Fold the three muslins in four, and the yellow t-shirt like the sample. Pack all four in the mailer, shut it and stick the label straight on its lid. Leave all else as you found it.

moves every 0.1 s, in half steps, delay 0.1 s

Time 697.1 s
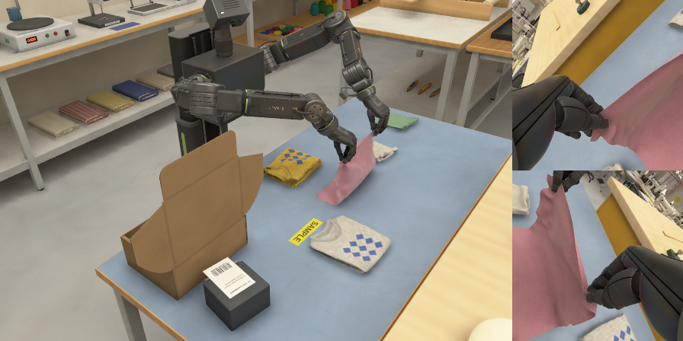C533 R559681540502600500600498499000t511534605i515543605m503543607r490539602l477540592e461628538 L591681578501600499428501569000t513463605i517456606m504458606r490462602l476460592e572620669

R523540478500500503500e537534504 L525540480
R516530482e530524505 L519532485
R509518489e520516503 L512518492
L504508499499498501500
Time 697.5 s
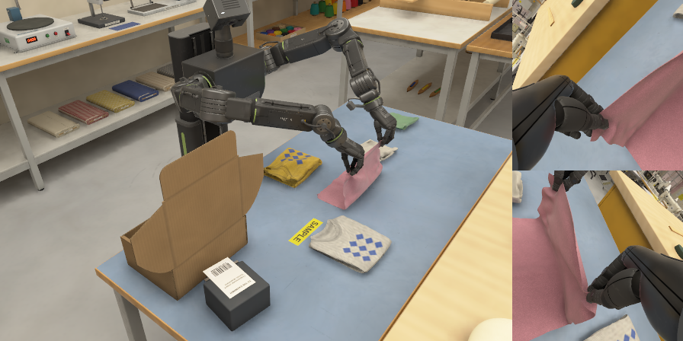C533 R564690536500600501600500499000t511534605i515543605m503543607r490539602l477540592e467634539 L597690573500600500428500570000t513463605i517456606m504458606r490462602l476460592e573625663

hold
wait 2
L500500503500500500500
hold
R494500503 L497500506499500499500
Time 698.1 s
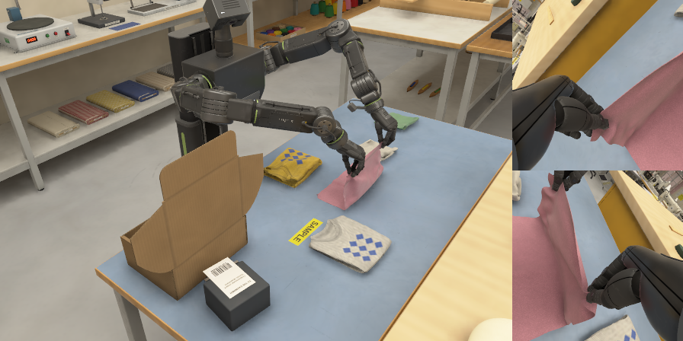C533 R565690535500600500600500499000t511534605i515543605m503543607r490539602l477540592e468634539 L597690573499600500428499569000t513463605i517456606m504458606r490462602l476460592e573626662

R488504508 L490506510495500494500
R481512515 L481512518490500490500e508504520
R472520520 L471522525488500487500e515514530
R467528526499502501500 L465532530484500485500e521530537
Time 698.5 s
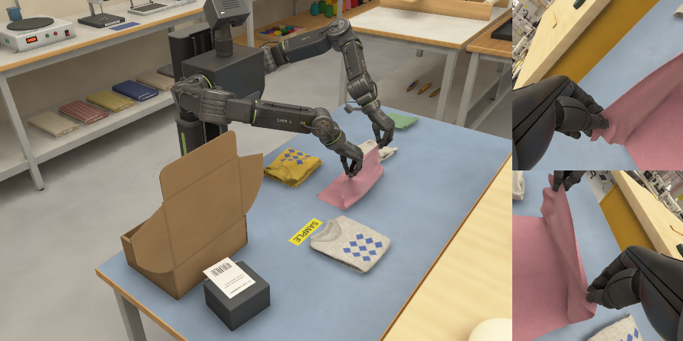C533 R563692537500600500600500499000t511534605i515543605m503543607r490539602l477540592e467634539 L595692574504600497428505569000t513463605i517456606m504458606r490462602l476460592e573626664

R462538530 L461540534481500482500e524542538
R461544531 L458546537479500481500
R461548531500502500500 L458550537478500479500
R461550528e482512490 L458552534478500479500
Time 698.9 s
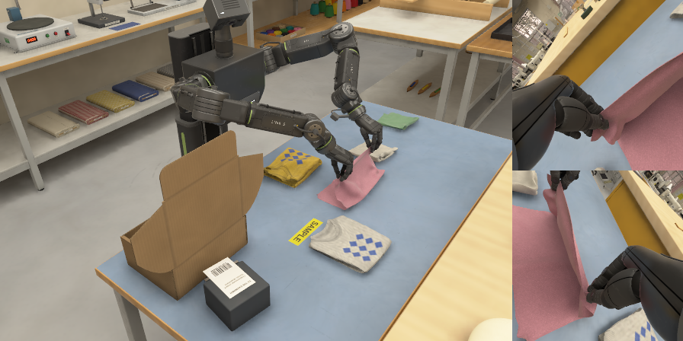C533 R557699542500600500600500498000t511534605i515543605m503543607r490539602l477540592e463633538 L589699579515598486430520568000t513463605i517457606m504458606r490462602l476460592e577631671

R462554527e483522488 L459554533478500479500
R465554527e489528488 L461554531479500481500
R468552524e488536487 L465554530482500484500
R472546520e488538487 L469548526485500487500
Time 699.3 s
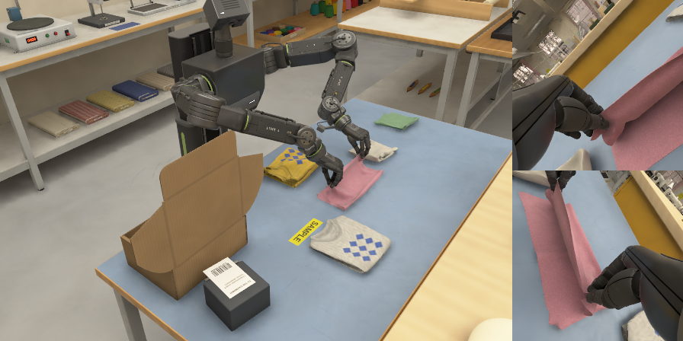C533 R551709547500600500600500498000t511534605i515543605m503543607r490539602l477540592e460635536 L583709585528593475433537564000t513464605i517457606m504458605r490462602l476460592e580640674

R477538516 L475540520488500490500
R481528512 L481528515489500491500
R488516508 L487516509
hold
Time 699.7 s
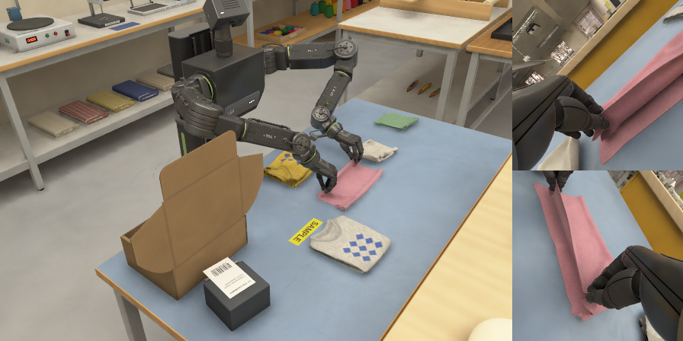C533 R548715549500600500600500498000t511534605i515543605m503543607r490539602l477540592e458641534 L580715587534589469436546562000t513464605i517457606m504459605r490462602l476460592e581648673

hold
L497500503
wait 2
R497502503 L496500504
R496504504500498500500 L493502507
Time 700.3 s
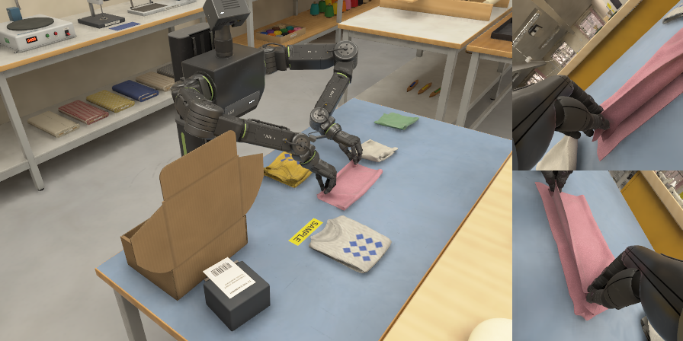C533 R548716549500600500600500498000t511534605i515543605m503543607r490539602l477540592e458641534 L579716588534588468436547561000t513464605i517457606m504459605r490462602l476460592e581650673

R494506505 L491504508
R494508505500496500500 L490506510499502501500
R494510505499496501500 L490506510
R494510505499496501500 L490506510
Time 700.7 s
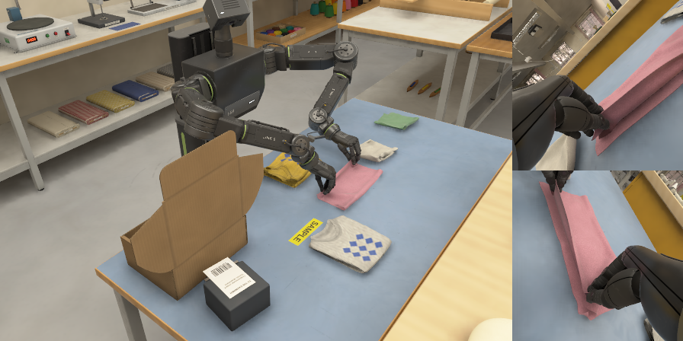C533 R547717550500600500600500500000t511534605i515543605m503543607r490539602l477540592e457642534 L578717589534588467437547561000t513464605i517457606m504459605r490462602l476460592e581650674

R494508505 L491506508
R496506504500498500500
hold
hold
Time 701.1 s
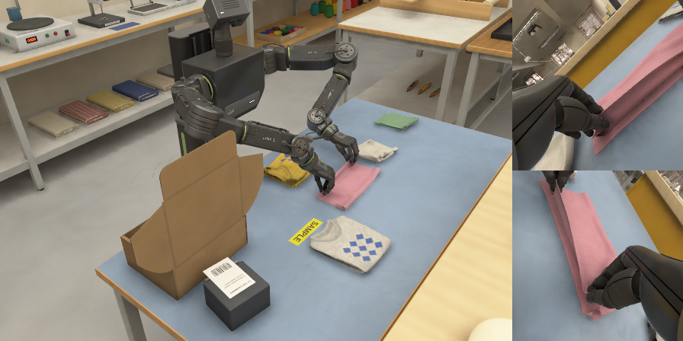C533 R547718551500600499600500502000t511534605i515543605m503543607r490539602l477540592e458642534 L576718590534588467437547561000t513464605i517457606m504459605r490462602l476460592e581651674

hold
R499498501500500500500
hold
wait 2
R499498501
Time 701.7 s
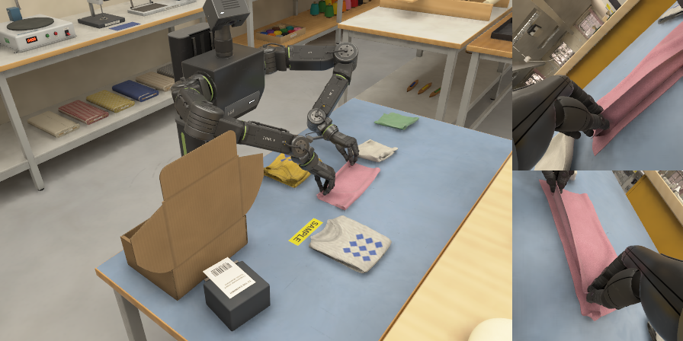C533 R547718551500600500600500502000t511534605i515543605m503543607r490539602l477540592e458642534 L576718590533588467437547561000t513464605i517457606m504459605r490462602l476460592e581651674

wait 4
R499502501t504520491i501489495m500494496r500501500l499501500 Lt501478491i499514494m500505497r500499500
R496504501t502506496i502500499m500504498r499510501l498508501 L497498503t500490496i500505498m500499499r499493500l498494501
R494506500t502488499i502515500m500516499r499519501l498520501 Lt499506499i500491501m500490500r500489500l499488501
Rt502481500i502520500m500521500r500523500l500521500 Lt498513499i499487500m500488500r500488500l500485500
